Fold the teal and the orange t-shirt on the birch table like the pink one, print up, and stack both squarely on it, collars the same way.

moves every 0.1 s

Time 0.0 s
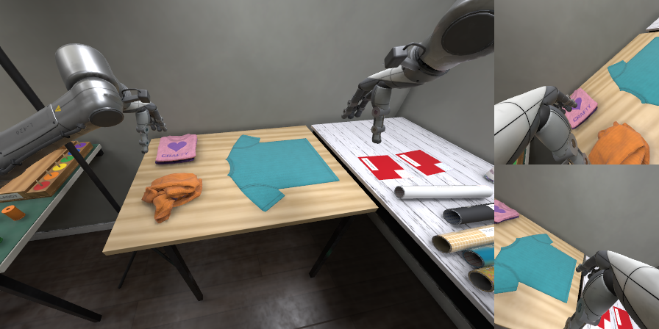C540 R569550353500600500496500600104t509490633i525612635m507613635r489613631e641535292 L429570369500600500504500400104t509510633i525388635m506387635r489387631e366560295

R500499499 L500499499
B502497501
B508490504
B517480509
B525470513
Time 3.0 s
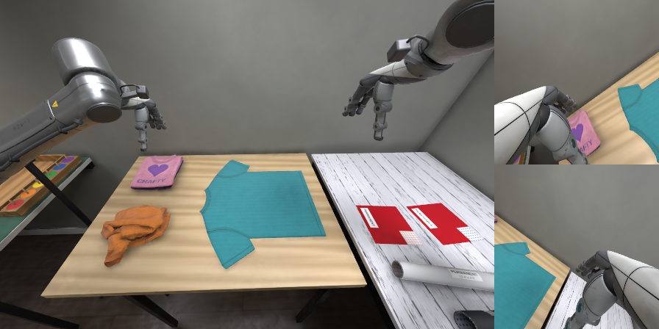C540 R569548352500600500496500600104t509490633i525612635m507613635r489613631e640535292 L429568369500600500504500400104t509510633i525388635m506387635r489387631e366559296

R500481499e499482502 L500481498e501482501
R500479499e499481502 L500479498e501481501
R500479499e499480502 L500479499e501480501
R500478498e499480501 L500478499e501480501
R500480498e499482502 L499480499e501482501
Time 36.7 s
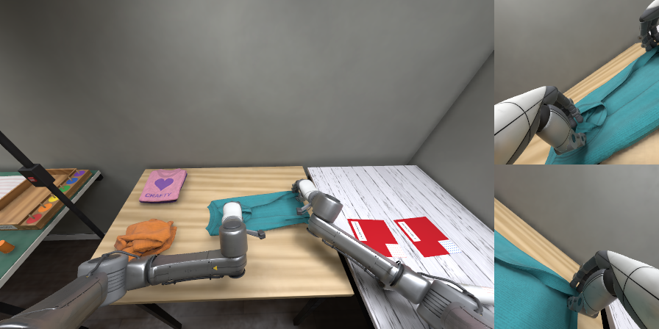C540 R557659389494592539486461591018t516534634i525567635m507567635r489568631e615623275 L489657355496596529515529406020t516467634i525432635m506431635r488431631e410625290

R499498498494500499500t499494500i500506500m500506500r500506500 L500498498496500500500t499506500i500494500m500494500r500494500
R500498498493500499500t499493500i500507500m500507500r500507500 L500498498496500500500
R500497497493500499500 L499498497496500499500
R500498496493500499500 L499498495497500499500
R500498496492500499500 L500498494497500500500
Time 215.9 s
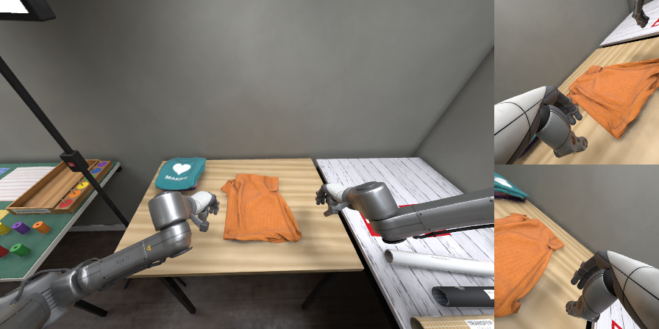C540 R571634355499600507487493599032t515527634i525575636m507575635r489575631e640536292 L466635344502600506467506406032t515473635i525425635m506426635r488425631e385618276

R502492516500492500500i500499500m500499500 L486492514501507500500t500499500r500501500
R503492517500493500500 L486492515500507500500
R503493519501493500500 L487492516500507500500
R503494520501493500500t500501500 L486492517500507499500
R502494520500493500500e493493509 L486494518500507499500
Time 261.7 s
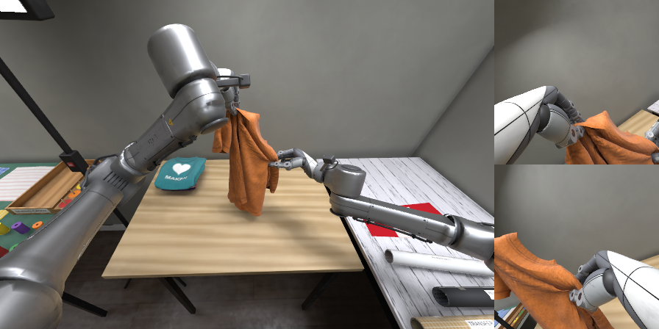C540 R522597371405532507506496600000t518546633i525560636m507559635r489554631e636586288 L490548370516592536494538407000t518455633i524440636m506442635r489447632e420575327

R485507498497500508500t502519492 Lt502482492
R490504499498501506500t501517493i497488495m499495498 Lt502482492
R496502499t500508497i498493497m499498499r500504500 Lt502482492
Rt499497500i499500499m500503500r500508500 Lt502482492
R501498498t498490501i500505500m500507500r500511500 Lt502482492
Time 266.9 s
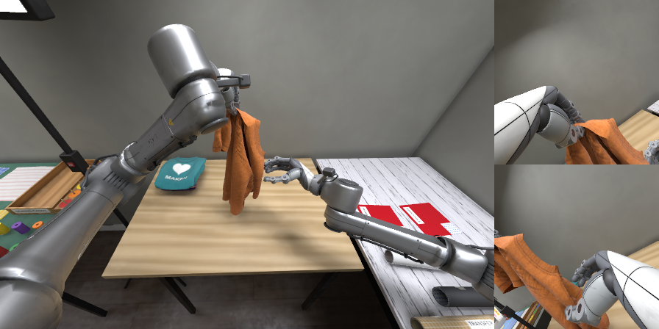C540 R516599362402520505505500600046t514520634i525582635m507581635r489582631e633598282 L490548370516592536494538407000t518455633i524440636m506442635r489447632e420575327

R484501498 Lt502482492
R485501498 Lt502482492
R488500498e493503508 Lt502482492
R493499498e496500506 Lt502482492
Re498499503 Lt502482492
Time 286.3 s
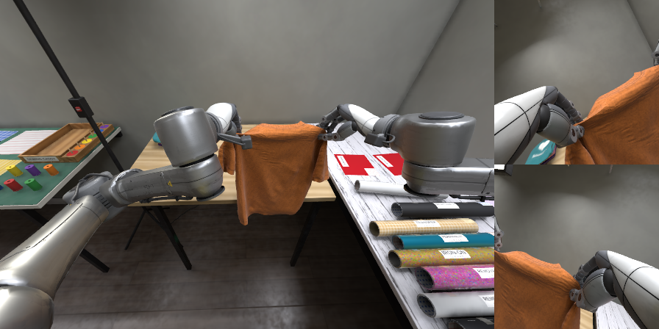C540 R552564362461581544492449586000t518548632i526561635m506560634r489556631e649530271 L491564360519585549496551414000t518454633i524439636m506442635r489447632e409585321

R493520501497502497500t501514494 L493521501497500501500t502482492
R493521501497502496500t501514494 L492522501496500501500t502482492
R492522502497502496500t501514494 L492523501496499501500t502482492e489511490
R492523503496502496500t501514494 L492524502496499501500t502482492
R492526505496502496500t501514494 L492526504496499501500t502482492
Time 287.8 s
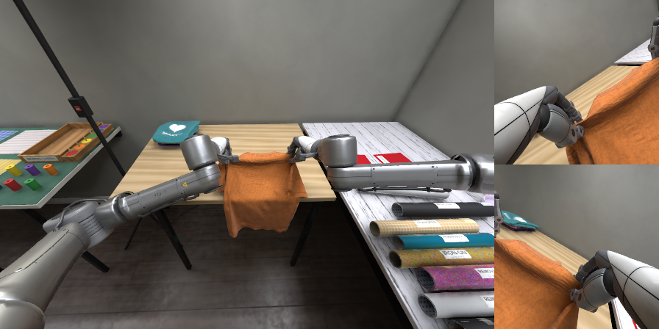C540 R542605387479594527489471595000t518548632i526561635m506560634r489556631e632550306 L481605384511595528495529404000t518455633i524440636m506442635r489447632e399597309

R498512526499500499500t501514494 L498512526499500500500t502482492
R499510524499500498500t501514494 L498509525t502482492
R499508523t501514494 L498508523500500500500t502482492
R499506522500501499500t501514494 L498507521500500500500t502482493
R499504520500501499500t501514494 L499505521500500500500t502482493e508494507
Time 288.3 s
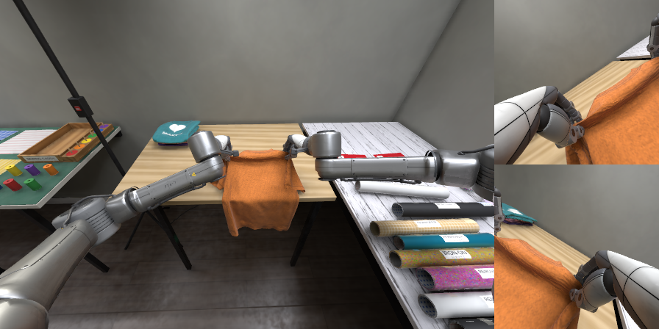C540 R541612400482595524488473596000t518548632i526561635m506560634r489556631e625553313 L480612398511596526495527404000t518455633i524440636m506442635r489447632e403597311

R499503519500500499500t501514494 L499503521500500500500t502482492
R499503518500500499500t501514494 L499502519500500500500t502482492
R500502512t501514494e490499509 L499501512t502482492
Rt501514494e496498503 Lt502482492
Rt501514494 Lt502482492
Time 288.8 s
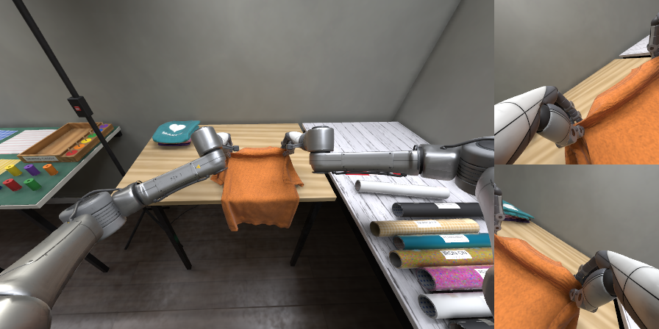C540 R540614408483596524488474596000t518548632i526561635m506560634r489556631e620554316 L479614406511596525495526404000t518455633i524440636m506442635r489447632e406595313

Rt501514494 Lt502482492
Rt501514494 Lt502482492
Rt501514494 Lt502482492
Rt501514494 Lt502482492
Rt501514494 Lt502482492
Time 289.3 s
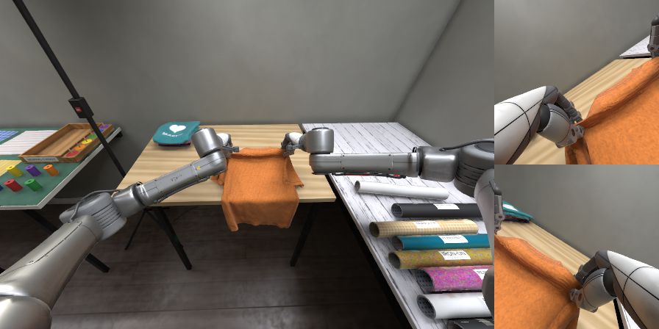C540 R541615408483596524488474596000t518548632i526561635m506560634r489556631e620554316 L479614406510596526495526404000t518455633i524440636m506442635r489447632e406595313

Rt501514494 Lt502482492
Rt501514494 Lt502482492
Rt501514494 Lt502482492
Rt501514494 Lt502482492
Rt501514494 Lt502482492
Rt501514494 Lt502482492
Rt501514494 Lt502482492
Rt501514494 Lt502482492 B505500500
Rt501514494 Lt502482492 B513499500
Rt501514494 Lt502482492 B520499500
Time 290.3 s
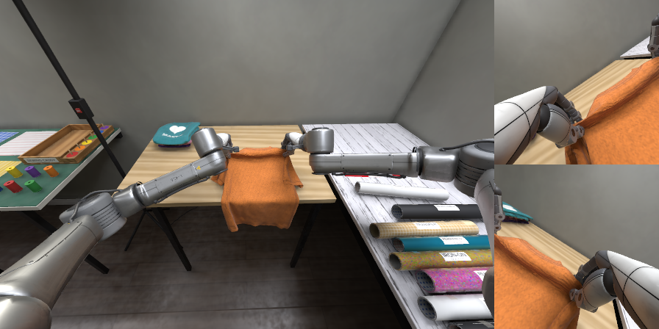C540 R541614409483595524488473596000t518548632i526561635m506560634r489556631e620555318 L479614406511596526495527404000t518455633i524440636m506442635r489447632e406595315

Rt501514494 Lt502482492 B527499500
Rt501514494 Lt502482492 B534499500
Rt501514494 Lt502482492 B540498500
Rt501514494 Lt502482492 B544498500
R500499500t501514494 Lt502482492 B547498500
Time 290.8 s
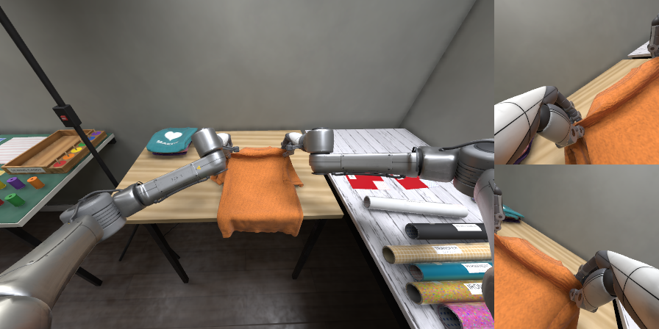C540 R541614408483596524488474596000t518548632i526561635m506560634r489556631e620555317 L479614406510596526495526404000t518455633i524440636m506442635r489447632e406595314

Rt501514494 Lt502482492 B549497500
Rt501514494 Lt502482492 B551497500
Rt501514494 Lt502482492 B551498500
Rt501514494 Lt502482492 B550498500
Rt501514494 Lt502482492 B547498500
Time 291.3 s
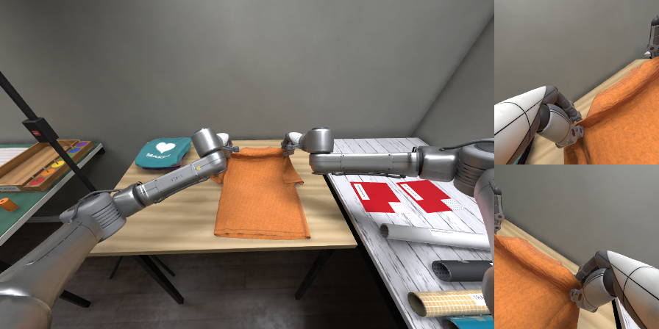C540 R541615408483596524488474596000t518548632i526561635m506560634r489556631e620554316 L479614406510596526495526404000t518455633i524440636m506442635r489447632e406595313

Rt501514494 Lt502482492 B543498500
Rt501514494 Lt502482492 B539498500
Rt501514494 Lt502482492 B534498500
Rt501514494 Lt502482492 B527499500
Rt501514494 Lt502482492 B520499500
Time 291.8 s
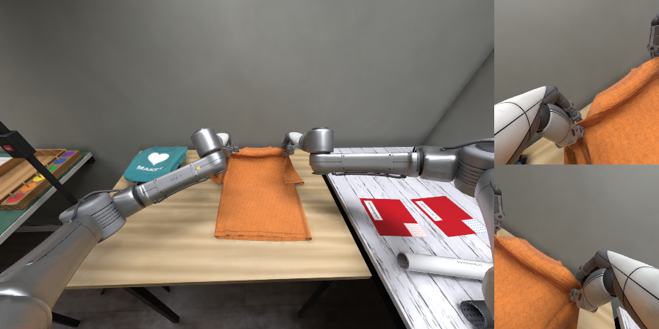C540 R540615408483596524488474596000t518548632i526561635m506560634r489556631e620554315 L479615405510596525495526404000t518455633i524440636m506442635r489447632e405595313

Rt501514494 Lt502482492 B513499500
Rt501514494 Lt502482492
Rt501514494 Lt502482492
Rt501514494 Lt502482492
Rt501514494 Lt502482492
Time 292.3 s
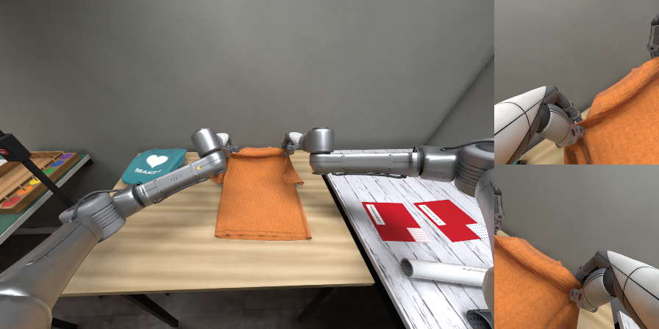C540 R541614408483596524488474596000t518548632i526561635m506560634r489556631e620554316 L479614406510596526495526404000t518455633i524440636m506442635r489447632e405595314

Rt501514494 Lt502482492
Rt501514494 Lt502482492
Rt501514494 Lt502482492
Rt501514494 Lt502482492
Rt501514494 Lt502482492
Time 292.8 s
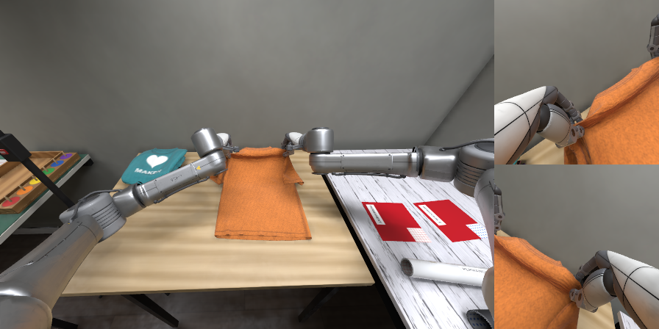C540 R541614408483596524488474596000t518548632i526561635m506560634r489556631e620554316 L479614406510596526495526404000t518455633i524440636m506442635r489447632e406595314

Rt501514494 Lt502482492
Rt501514494 Lt502482492
R499501502t501514494 L499501502499500500500t502482492
R499504506499500499500t501514494 L499504505499499501500t502482492
R499506509498500498500t501514494 L499506507499499501500t502482492
R499506510t501514494 L499507508498500501500t502482492
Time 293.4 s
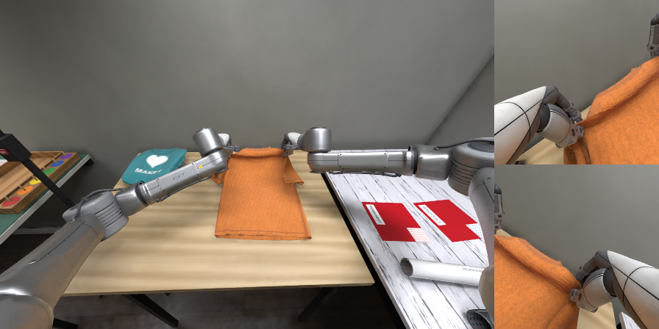C540 R540616411484596522488476596000t518548632i526561635m506560634r489556631e618555318 L479616408509597524496525403000t518455633i524440636m506442635r489447632e407595314

R499508510499500499500t501514494 L499508509498500501500t502482492
R499510511498500498500t501514494 L499510509498500501500t502482492
R499511512498501498500t501514494 L498512509498500501500t502482492
R499512512498501498500t501514494 L498512510498500501500t502482492
R499512511498501498500t501514494 L498512509497500501500t502482492
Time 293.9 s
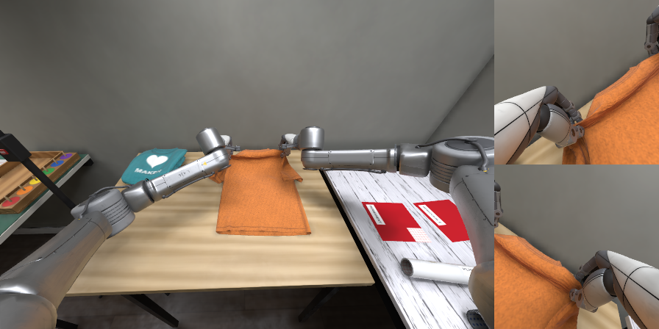C540 R540623418487597518488480597000t518548632i526561635m506560634r489556631e612557322 L479623414508598520495520402000t518455633i524440636m506442635r489447632e411594316

R499510510498500498500t501514494 L499511508497500501500t502482492
R499510509497500498500t501514494 L499510507498499501500t502482492
R499509507497500498500t501514494 L499510506498499501500t502482492
R499508505498501498500t501514494 L499509504498500500500t502482492
R499507504499501498500t501514494e488500506 L499506503498500500500t502482493
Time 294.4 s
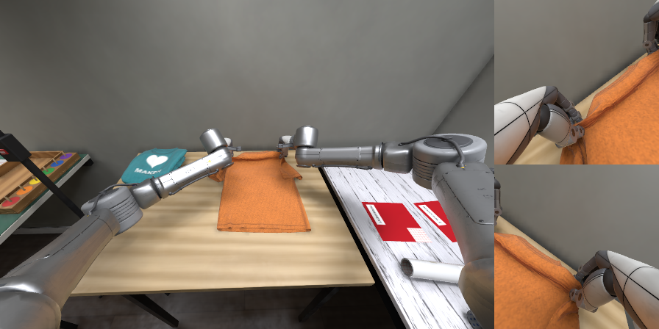C540 R539629422490599513487486598000t518548632i526561635m506560634r489556631e605558326 L478629417506599514495515401000t518455633i524440636m506442635r489447632e415594318

R500503502t501514494 L499502502t502482493
R499499500t501514494 L499500500t502482492
Rt501514494 Lt502482492
Rt501514494 Lt502482492
Rt501514494 Lt502482492
Rt501514494 Lt502482493
R500499500t500509497i498490497m500497499r500502500 Lt501487495i499510496m500503498r500498500
Rt499498501i499497499m500501500r500505500 L499498500t500497499i500504499m501500500r500494500
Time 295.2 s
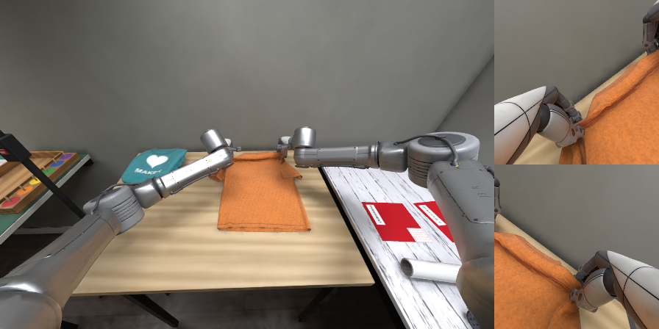C540 R539630423491599513488486598000t518548632i526561636m506560635r489556631e604558327 L478630418506599513496514401000t518455633i525440636m506442635r489446632e416594318

R500498501t498489503i499503500m500505501r500509500 L499498501t499508501i500496500m501494501r500488500
R500498501t498490503i499501500m500502501r500505500 L500498501t499506502i500499500m500497501r500494500
Rt498488502i500505500m500504501r500505500 L500499501t498509501i500495500m500495500r500494500
R499499500t499497500i500501500m500501500r500501500 L500499501t500503500i500499500m500499500r500499500
R499498501t499497500i500504500m500504500r500504500 L500498500t499504500i500496500m500496500r500496500
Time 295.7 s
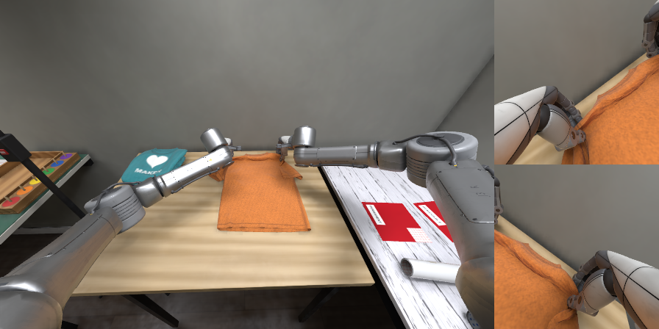C540 R540630424492599513488486598013t516535635i525564635m506564636r489565631e603557327 L478630419506599513496514401011t516463635i525436636m506436635r489436631e417593319

Rt500501500i500501500m500501500r500501500 L500498500t500501500i500499500m500499500r500499500
R500498500t500497500i500503500m500503500r500504500 L499498501t499503500i500496500m500496500r500496500
R500497501t500500499i500501500m500501500r500501500 L499497501t500501500i500499500m500499500r500499500
R500492503t499496500i500503500m500504500r500503500 L499491502501500500500t499504500i500496500m500496500r500496500
R500485504501500500500t500499500i500501500m500501500r499500500 L499485504502500500500t500501500i500499500m500499500r500499500
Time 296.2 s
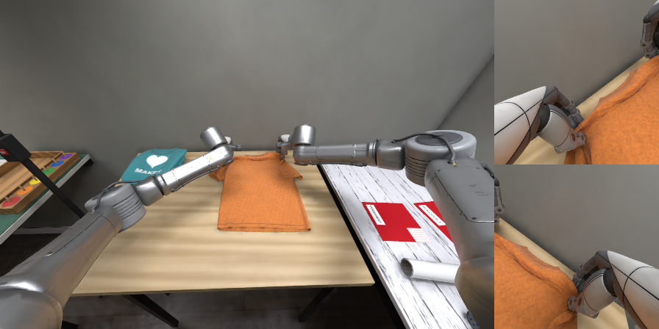C540 R539629426491599513488486598018t516534634i525568636m507568636r489569631e602556328 L478629421506599514496514401018t516467634i525433636m507432635r489432631e417592319

R502480503502500500500t499496500i500503500m500503500r500503500 L497481505502500500500t499504500i500496500m500496500r500496500
R503479502502500500500t499494500i500506500m500506500r500506500 L496479504502500500500t499506500i500494500m500494500r500494500e498487506
R504478502t499493500i500507500m500507500r500508500 L495477502t499507500i500493500m500493500r500493500
R505477500501500500500 L493477500i500495500
R508475498 L490476498
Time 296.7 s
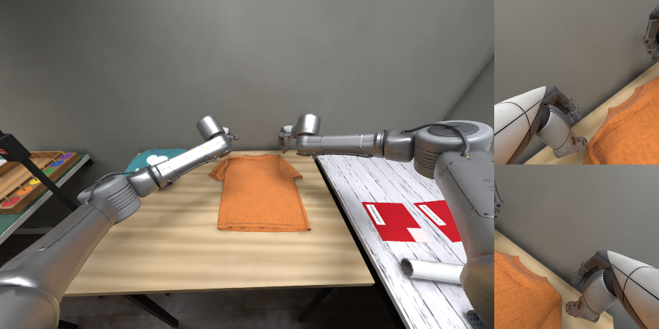C540 R542618427491598516488483598034t514526634i525575636m507576636r488577631e604550327 L476617423506598516496517401034t514474634i525424635m507424635r489424632e415586321

R512475496500500499500i500501500 L486475497
R517476493499500498500e509479494 L481476495499500501500
R519477492e509480494 L478478493
R521480491499500499500e512484491 L477480491499500501500
R522483489e512486491 L476482490
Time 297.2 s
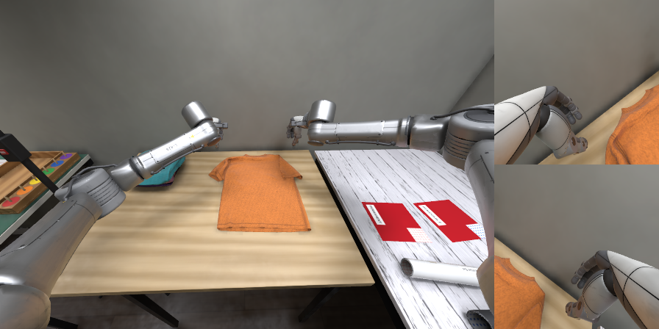C540 R550606425493599515488484598035t514525634i525576636m507576636r488577631e612540322 L467606421505599516496516401035t514475634i525424636m507424635r489423632e406581320

R522485488499500499500 L476485490499500500500
R520487488499500499500 L477488489
R519491488 L479491489499500500500
R517492489499500499500 L482493490
R510495493 L489495493499500501500
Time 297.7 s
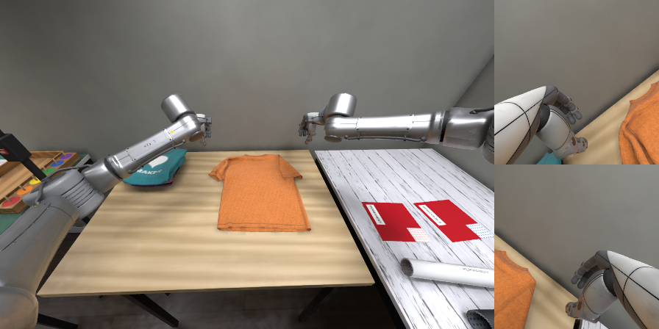C540 R562600419494599514487485598035t514525634i525576636m507576636r488577631e620535315 L455600415505599514496515401035t514475634i525424636m507424635r489423632e396578316

hold
hold
hold
hold
hold
L500498499
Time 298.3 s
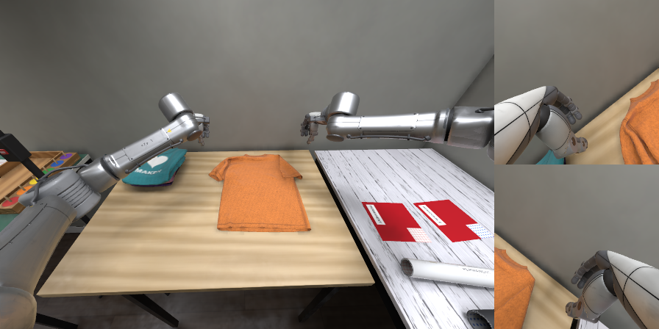C540 R563599419495599514487486598035t514525634i525576636m507576636r488577631e620534315 L453599414504599513495514401035t514475634i525424636m507424635r489423632e395578316

R500498499
hold
L500499499
R499499499
hold
R499499498500499500500 L502499494500502500500
R498499496500496500500 L506499485500505500500
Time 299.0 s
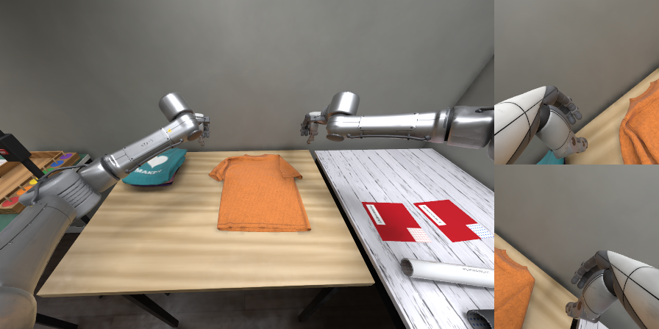C540 R563599419495599513487486598035t514525634i525576636m507576636r488577631e620534315 L454599414504599513495514401035t514475634i525424636m507424635r489423632e395578316

R496499494500493499500 L508499479500507500500
R496499494500493499500 L509499477499508500500
R496500494499493500500r500499500 L510499477499508501500i500501500e493499496
R497501494499492500500 L512499477499509501500e493498496
R496501494500491499500i500499500 L513499475499510500500t500499500m500501500r500501500e494500496
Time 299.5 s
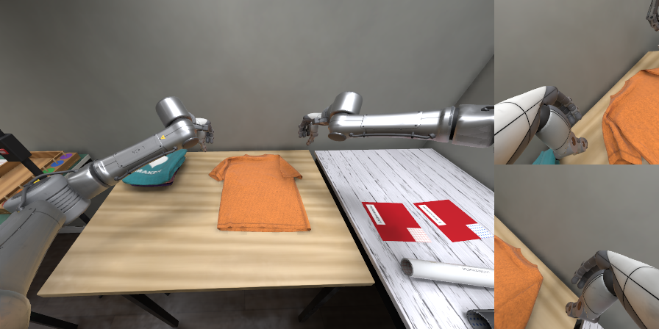C540 R561600416494599512473487595035t514525634i525576636m507576636r488577631e621533314 L460599402504599512479513403035t514475634i525424635m507424635r489423632e390579312

R496501493500491499500 L514499474499510500500e494500496
R495501493499491499500t500501500m500499500 L515499473499510501500e496501497
R495502493499490499500 L516499472499511501500
R495503493499489499500r500499500 L518499471499512501500i500501500
R495503492499488499500 L520499471498513501500
